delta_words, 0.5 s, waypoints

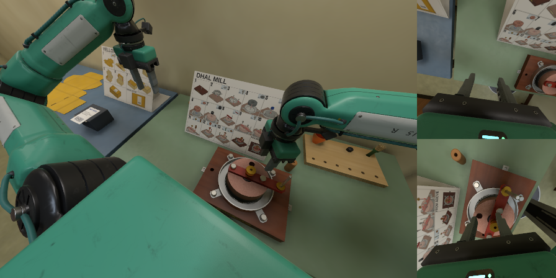R 181 373 229, -1 100 -1, 1 -1 -100, 43. L -206 248 438, 0 100 0, 91 0 -41, 53. Base. Camera 548, 0 76 64, 100 0 0

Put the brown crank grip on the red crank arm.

R right 163 down 82 away 62 ccw 36 L right 0 B500500500
